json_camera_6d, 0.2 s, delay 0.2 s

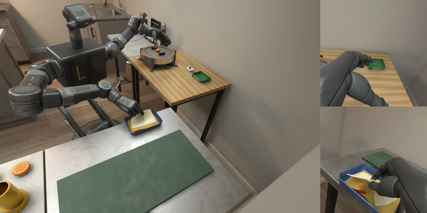R -111 37 853, 47 63 61, 73 11 -67, 0, tips 17 50 123, 16 65 125, 7 45 63, -10 43 56, -22 42 51. L 20 -412 1037, 49 87 7, -77 47 -44, 96, tips 15 12 123, 21 -106 124, 4 -106 125, -13 -107 122, -28 -104 102. Base. Camera 643, 6 -76 -65
{"right": {"position": [-0.111, 0.037, 0.853], "rotation": [0.493, -0.767, 0.410, 0.730, 0.109, -0.674], "gripper": 0.000, "thumb": [0.017, 0.050, 0.123], "index": [0.016, 0.065, 0.125], "middle": [0.007, 0.045, 0.063], "ring": [-0.010, 0.043, 0.056], "little": [-0.022, 0.042, 0.051]}, "left": {"position": [0.020, -0.412, 1.037], "rotation": [0.417, -0.165, -0.894, -0.765, 0.467, -0.443], "gripper": 0.096, "thumb": [0.015, 0.012, 0.123], "index": [0.021, -0.106, 0.124], "middle": [0.004, -0.106, 0.125], "ring": [-0.013, -0.107, 0.122], "little": [-0.028, -0.104, 0.102]}, "base": [0.000, 0.000, 0.000]}

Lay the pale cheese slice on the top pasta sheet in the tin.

{"right": {"position": [-0.103, 0.046, 0.852], "rotation": [0.481, -0.772, 0.415, 0.740, 0.103, -0.665], "gripper": 0.000, "thumb": [0.017, 0.065, 0.116], "index": [0.018, 0.047, 0.119], "middle": [0.007, 0.045, 0.063], "ring": [-0.010, 0.043, 0.056], "little": [-0.021, 0.042, 0.051]}, "left": {"position": [0.020, -0.412, 1.037], "rotation": [0.416, -0.166, -0.894, -0.765, 0.467, -0.443], "gripper": 0.096, "thumb": [0.015, 0.012, 0.123], "index": [0.021, -0.106, 0.124], "middle": [0.004, -0.106, 0.125], "ring": [-0.013, -0.107, 0.122], "little": [-0.028, -0.104, 0.102]}, "base": [0.000, 0.000, 0.000]}
